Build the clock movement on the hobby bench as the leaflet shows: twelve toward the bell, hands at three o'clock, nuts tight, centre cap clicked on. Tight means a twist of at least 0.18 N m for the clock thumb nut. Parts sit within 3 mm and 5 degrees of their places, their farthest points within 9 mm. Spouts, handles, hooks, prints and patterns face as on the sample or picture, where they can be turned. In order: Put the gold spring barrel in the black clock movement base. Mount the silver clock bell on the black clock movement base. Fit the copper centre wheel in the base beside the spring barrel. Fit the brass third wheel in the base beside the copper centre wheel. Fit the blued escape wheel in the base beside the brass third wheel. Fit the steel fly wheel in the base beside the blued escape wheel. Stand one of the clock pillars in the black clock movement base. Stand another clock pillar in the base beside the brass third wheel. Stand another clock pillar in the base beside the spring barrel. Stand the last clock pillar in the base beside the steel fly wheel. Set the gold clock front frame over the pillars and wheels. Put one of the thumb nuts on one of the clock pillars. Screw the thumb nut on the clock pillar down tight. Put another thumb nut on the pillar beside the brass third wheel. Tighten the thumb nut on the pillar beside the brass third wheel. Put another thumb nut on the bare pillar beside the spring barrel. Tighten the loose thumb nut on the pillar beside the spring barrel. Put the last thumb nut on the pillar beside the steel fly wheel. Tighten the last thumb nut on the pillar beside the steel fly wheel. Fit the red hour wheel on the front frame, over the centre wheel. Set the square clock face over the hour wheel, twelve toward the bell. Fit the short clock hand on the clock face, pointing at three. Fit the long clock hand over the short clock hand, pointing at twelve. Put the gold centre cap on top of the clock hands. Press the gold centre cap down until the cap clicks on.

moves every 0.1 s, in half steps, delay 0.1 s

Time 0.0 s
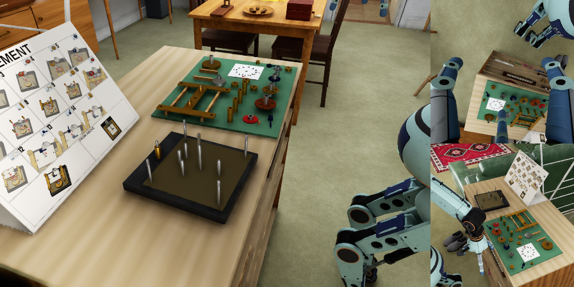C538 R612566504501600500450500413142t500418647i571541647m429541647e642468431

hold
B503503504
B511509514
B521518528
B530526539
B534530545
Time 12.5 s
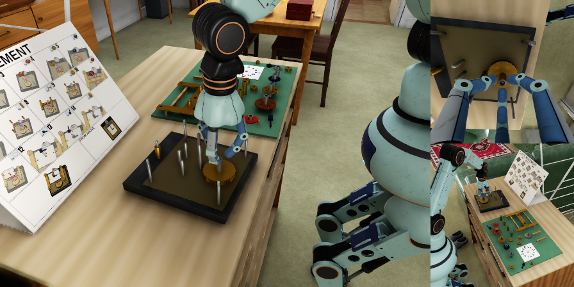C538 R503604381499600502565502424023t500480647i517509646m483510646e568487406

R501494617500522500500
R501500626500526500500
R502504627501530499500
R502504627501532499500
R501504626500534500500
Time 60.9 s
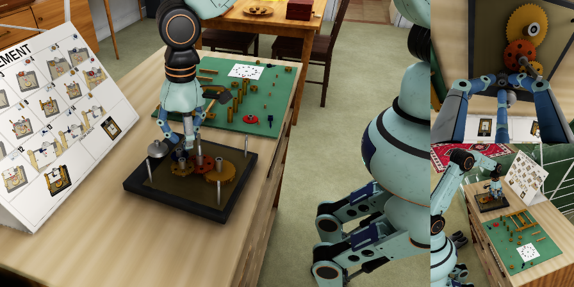C538 R484606392498600499433498426027t500478647i518511646m481510646e557497408

R542474570500518500500
R553486588500524497500
R560492595500530497500
R561494596501530499500
R561498596501530499500
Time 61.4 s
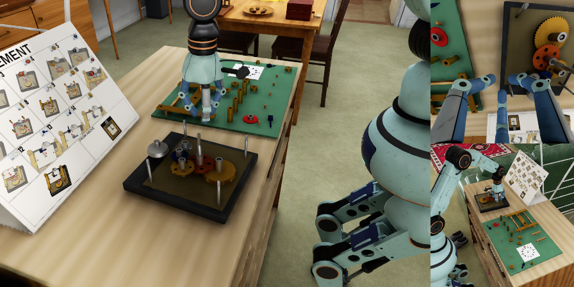C538 R498600413499600499419498441027t500479647i518511646m481510646e570485419

R556502591502526496500
R545508573502520496500
R534516556501514499500
R522520535
R511522517501504499500
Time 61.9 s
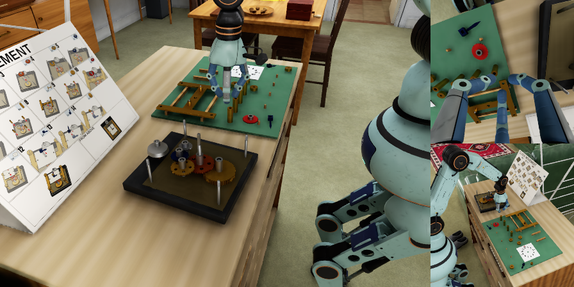C538 R510602433500600500409499458027t500479647i518511646m481510646e575482426

R503516506
R501508501
R500504500
hold
hold
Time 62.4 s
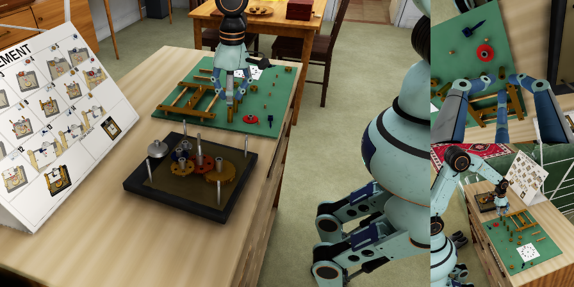C538 R511605435500600500409500459027t500479647i518511646m481510646e574483426

hold
R500510500t500502499i497498499m503499499
R501522501t500506498i493496497m507496497
R501532501500502500500t500502499i498499499m502499499
R500534500t500504499i496498498m504498498
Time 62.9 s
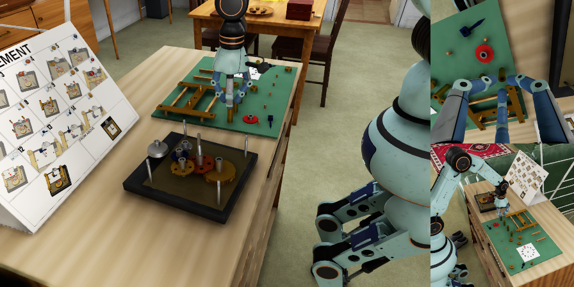C538 R511609435500600500409500459018t500482645i514508645m486508645e571485427

R500528500t500498501i503502502m497502502
R500520500i503502502
R500510500
hold
hold
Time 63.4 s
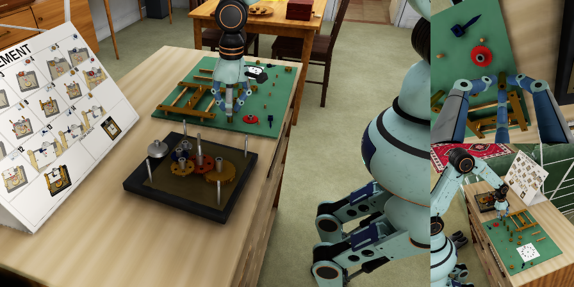C538 R511614435500600500409500460023t500481646i517510647m483510646e569487427

hold
Rt500504500i496497500m504498500
hold
Rt500504500i496497500m504497500
Rt500504500i496498500m504498500
Rt500502499i496498498m504498498
Rt500505498i492496496m507496496
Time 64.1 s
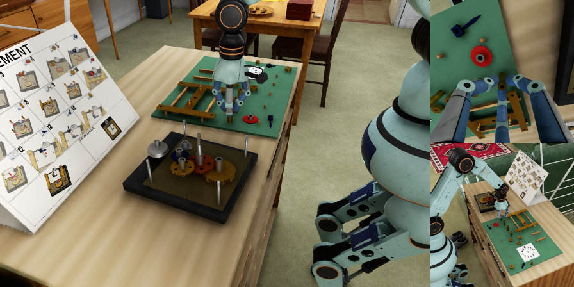C538 R511614435500600500409500460014t500485646i513507647m487507647e569487427

Rt500507496i489494493m511494493
Ri490494494m510494494
R500494500m509495495
R500482500i491496495
R500470492500498500500
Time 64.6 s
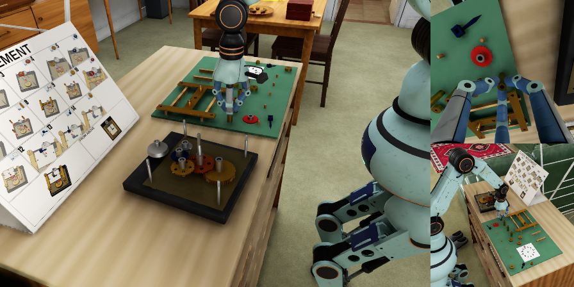C538 R511613435500600500409500460011t500486646i511506646m488507646e570486427

R498458477500496500500
R494456450500490500500
R491460421500484500500
R488468398500478500500
R487472385500474500500
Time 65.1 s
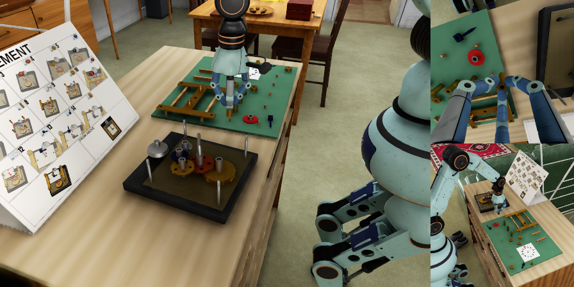C538 R510603425500600500412500453011t500486645i511506646m488507646e574482422

R487474379497470500500
R487474379497468500500
R487474379499466499500
R487476379500468500500
R486476378499468501500
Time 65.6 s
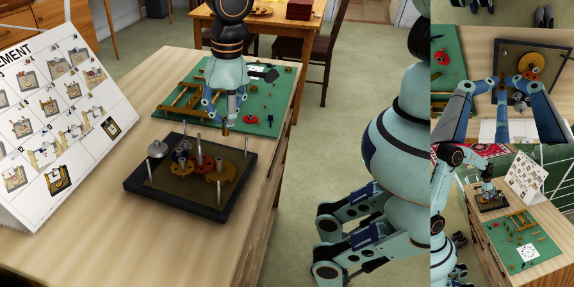C538 R506595389500600501430501428011t500486645i511506646m488507646e574483408

R486474381497470500500
R489476389497476500500
R490484402499482501500
R492494425500488500500
R495504457499492499500
